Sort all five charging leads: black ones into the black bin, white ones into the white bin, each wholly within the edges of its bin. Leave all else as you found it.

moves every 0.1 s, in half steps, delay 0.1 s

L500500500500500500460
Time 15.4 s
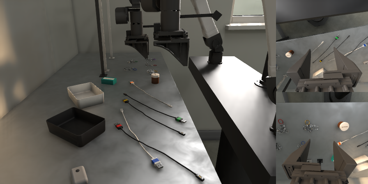C523 R508560495499600499494499400075 L535545412500600501494501400075

L492506508500506502460
L482514520500516504460
L466526534500530506477
L454534550502542506500
L442540562504554506500
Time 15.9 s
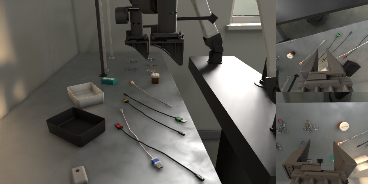C523 R508560495499600499494499400075 L532547415499600501483501401026

L434544568504564506500
L432548572502568508500
L432550574502570508500
L434554572500570506500
L438558568498570506500
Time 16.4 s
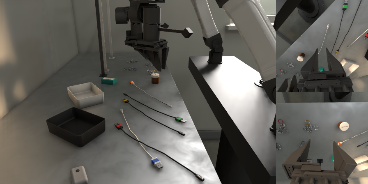C523 R508560495499600499494499400075 L518556429495600506440502420026

L444564560496562504500
L456568550496554504500
L468566536494538500500
L484560520492526498500
L492546510
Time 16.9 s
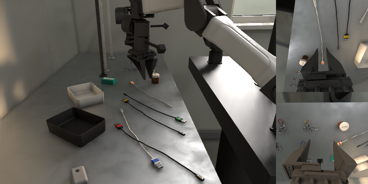C523 R508560495499600499494499400075 L507568441494600507414499448026

L498530502
hold
hold
L502510500
L504524500496502498500
L506542500496504496500
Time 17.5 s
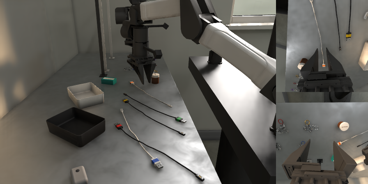C523 R508560495499600499494499400075 L506572442495600506413498451026

L506554498494504496500
L506556498
L506550498494502496500
L504544498
L504540498
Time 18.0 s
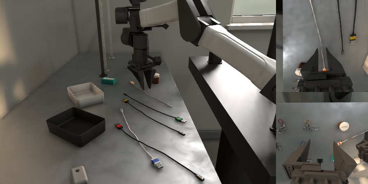C523 R508560495499600499494499400075 L507579442496600504412499452026

L502534500
L504532498
L504532496
L504532496
L506530496498502498474
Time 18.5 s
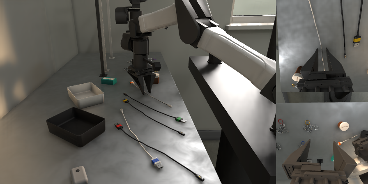C523 R508560495499600499494499400075 L507584442497600504412499452026

L506530496
L506532496
L508532496496502496500
L508530496
hold
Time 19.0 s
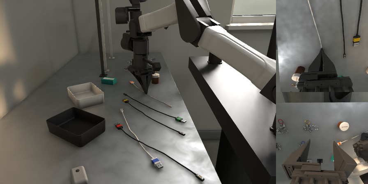C523 R508560495499600499494499400075 L506584442496600504412498452000

L508530496
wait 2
L504490498500500498500
L500448498504500500500
L502398500508496504500
L500356506514492508500
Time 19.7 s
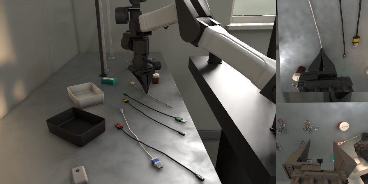C523 R508560495499600499494499400075 L507582441497600503412499452000

L496342506518486512500
L496354502520482512500
L496386498520476510500
L492416498518470508500
L488436496520466506500
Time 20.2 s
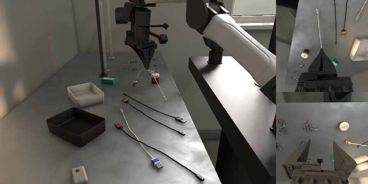C523 R508560495499600499494499400075 L506556441489599513419499442000

L484442496522462506500
L478424492524460508500
L470402490528456508500
L456392486532452510500
L440398482536448512500
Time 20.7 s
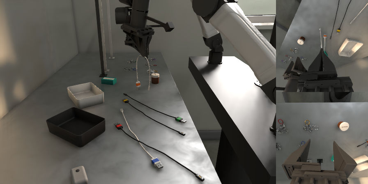C523 R508560495499600499494499400075 L502543439480595522438505421000

L424424476536444510500
L410450467536442510500
L394474459536440508500
L384488453534442508500
L372498453534442506500
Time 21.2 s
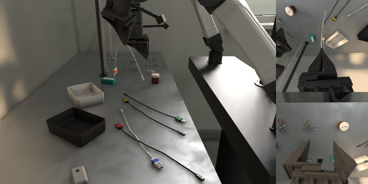C523 R508560495499600499494499400075 L484532433462587532474523406000

L368504453532444506500
L376508457530450506500
L390512463526460504500
L412512469522468504500
L434508478518476502500
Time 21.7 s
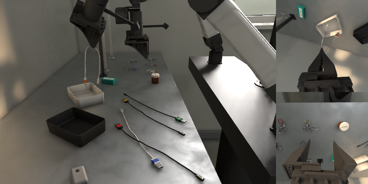C523 R508560495499600499494499400075 L459533423445577532507542410000

L458502488512486502500
hold
L486500502
hold
L494502506
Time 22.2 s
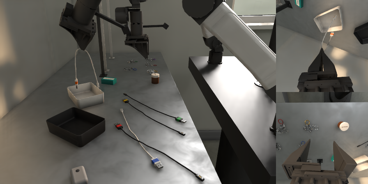C523 R508560495499600499494499400075 L452533420442575531514547413000

hold
hold
hold
L496504504
hold
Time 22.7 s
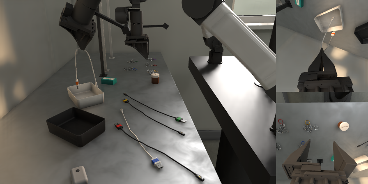C523 R508560495499600499494499400075 L452533420442575532513547413000

hold
hold
hold
hold
hold
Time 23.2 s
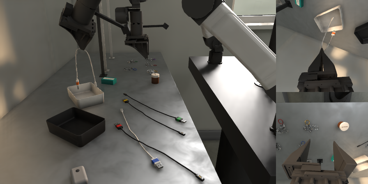C523 R508560495499600499494499400075 L452533420442575532513547413000

hold
hold
hold
hold
hold
hold
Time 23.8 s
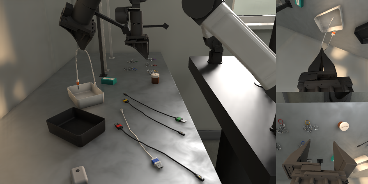C523 R508560495499600499494499400075 L452533420442575532513547413000

L500508502
L502516498504500502500
L510530490504498502500
L516534478504496502500
L520522472
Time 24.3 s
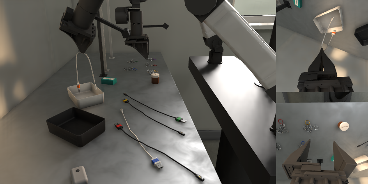C523 R508560495499600499494499400075 L452537420442575531514547413000

L520510472
L516508482504498506500
L508516494
L492532514502502502500
L482542532
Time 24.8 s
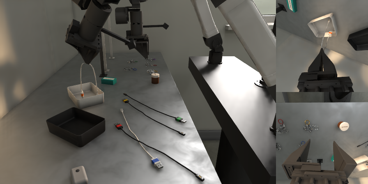C523 R508560495499600499494499400075 L456544416441574531515548413000

L470546548500504498500
L464548560500506496500
L462548562500506498500
L466550560500506498500
L470552558500506498500
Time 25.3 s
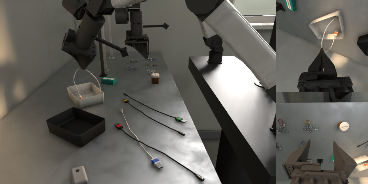C523 R508560495499600499494499400075 L450551425441573534511549414000

L472556554500504500500
L474556548502504502500
L476558544502502502500
L476558538502502504500
L480562532
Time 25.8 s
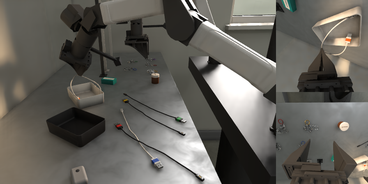C523 R508560495499600499494499400075 L443560435441572537507550414000

L486560522
L492560514500500498500
L496556508
L500552504498500496500
L504546500496500494500
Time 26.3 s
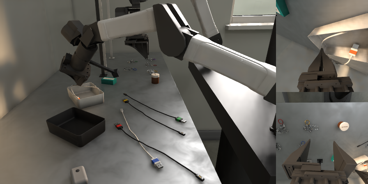C523 R508560495499600499494499400075 L440572439441571537506550414000

L506544498
L506536498
L506528500
hold
hold
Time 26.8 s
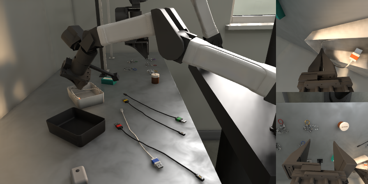C523 R508560495499600499494499400075 L440575439441572537506550414000

hold
hold
hold
hold
hold
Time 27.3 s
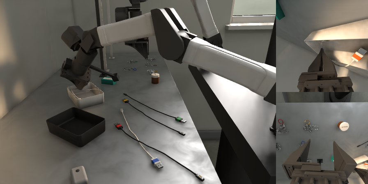C523 R508560495499600499494499400075 L440575439441572537507550414000

hold
hold
hold
hold
hold
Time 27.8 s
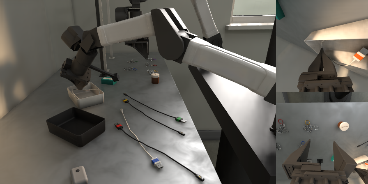C523 R508560495499600499494499400075 L440575439441572537507550414000

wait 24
L506524500
L510522506
L514518512498502498500
L518514518500504500500
L520514520
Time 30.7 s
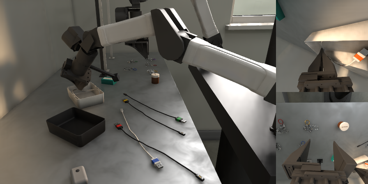C523 R508560495499600499494499400075 L441575440441572537506550414000

L516504514
hold
L500482506502500504500
hold
hold
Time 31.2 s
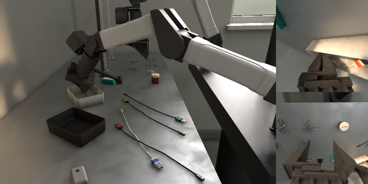C523 R508560495499600499494499400075 L444579442443573538505549413000

hold
hold
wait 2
L496480504502500504516
hold
hold
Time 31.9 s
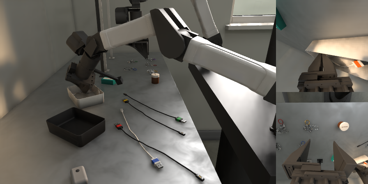C523 R508560495499600499494499400075 L444580442443573538505549413004

hold
L500484498
L506470496498498500500
L514452494
L516420492498500500500
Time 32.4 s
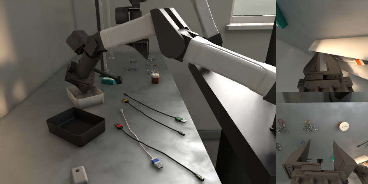C523 R508560495499600499494499400075 L444578442443572539505550413016

L518398494
L518400496
L512412498
L506436500
L502454502
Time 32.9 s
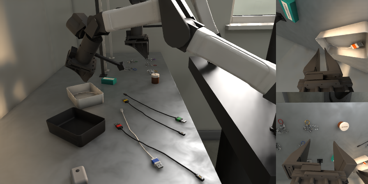C523 R508560495499600499494499400075 L447564441444574538505549413016

hold
hold
hold
hold
hold
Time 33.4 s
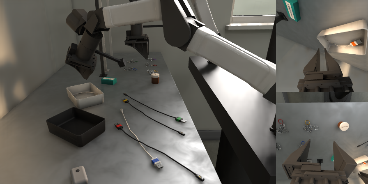C523 R508560495499600499494499400075 L447563440444574537506548413016

hold
hold
L518480494494506502510
L538490482484514498500
L568496468472524494500
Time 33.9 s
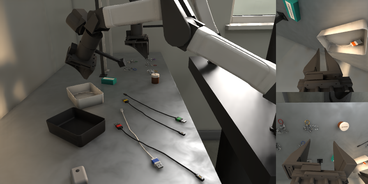C523 R508560495499600499494499400075 L448563440445574537505548412023

L588498459464534490500
L606500451458542488500
L614500445454548486500
L622498439454554484500
L622496439456556482500
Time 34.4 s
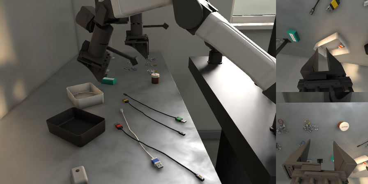C523 R508560495499600499494499400075 L466564432460587529485525404026

L622494439458558482500
L620492441462560480500
L616496443464560480500
L610502443468558480500
L596514451474552482500
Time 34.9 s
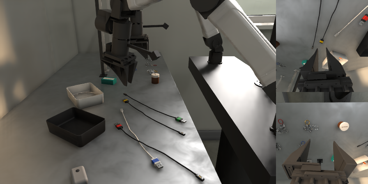C523 R508560495499600499494499400075 L491565420483598513447503415026

L578524461480544484500
L552534472486532490500
L532536482490520494500
L516524492
hold
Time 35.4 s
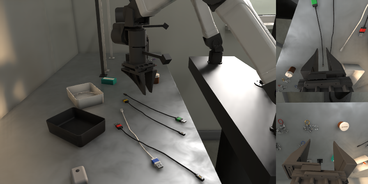C523 R508560495499600499494499400075 L507572412498600502425500434026

hold
hold
L502518498498504500500
L502536498
L502552496496504500500
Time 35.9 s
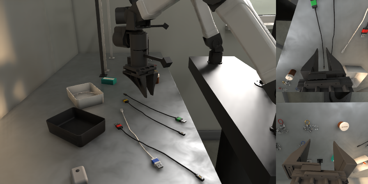C523 R508560495499600499494499400075 L507574412498600502424500435026

L502560496
L504558494
L506548494
L504538494
L502532494
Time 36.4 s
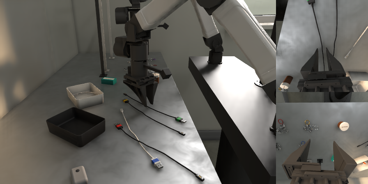C523 R508560495499600499494499400075 L507583412498600501424499435026

L504528496
L504524496
L504524494496502498474
hold
hold
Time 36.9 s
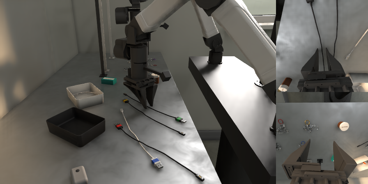C523 R508560495499600499494499400075 L507584412497600501424498436014

hold
hold
hold
L502486498500500498500
L498444502504500500500
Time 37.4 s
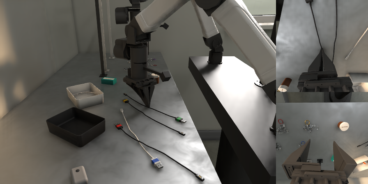C523 R508560495499600499494499400075 L507584412497600501424498435000

L500402504504496502500
L496366506508490506500
L492352506510484508500
L494360506510478508500
L496386500510470506500
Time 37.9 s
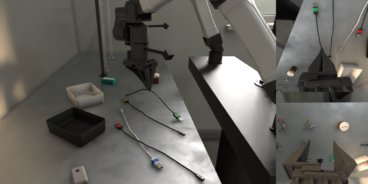C523 R508560495499600499494499400075 L507565411496600502427499431000

L498416496508464504500
L496436492510458504500
L492444492510454506500
L486434488512450508500
L480422484514446508500
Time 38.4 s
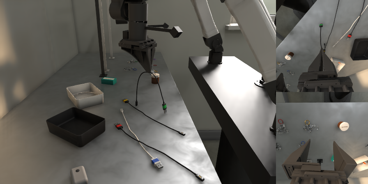C523 R508560495499600499494499400075 L507551410493600505449500414000

L472408476516440508500
L466404468516436508500
L456418458516432508500
L446440450518428508500
L434464442518426508500
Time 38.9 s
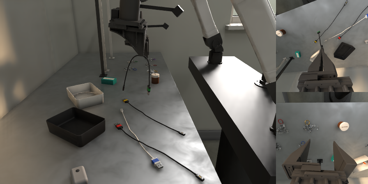C523 R508560495499600499494499400075 L499536403485598509492508401000

L422478436518424508500
L410490429516424508500
L404500423516426504500
L403506419516428502500
L405510419514430502500
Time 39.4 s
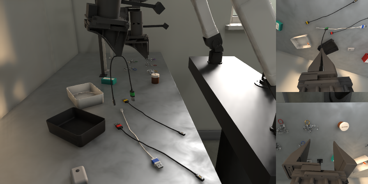C523 R508560495499600499494499400075 L483534388476597508545518412000

L416508425512438500500
L430506436512446500500
L446504446510458500500
L462502460508468498500
L478502476
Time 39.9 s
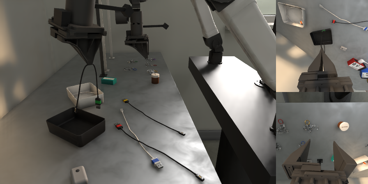C523 R508560495499600499494499400075 L467535374472596505575525439000

hold
L498504496502496498500
hold
hold
L500506502
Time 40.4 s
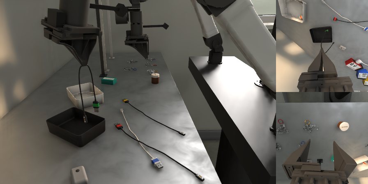C523 R508560495499600499494499400075 L465534371472596504578526443000

hold
hold
hold
hold
hold
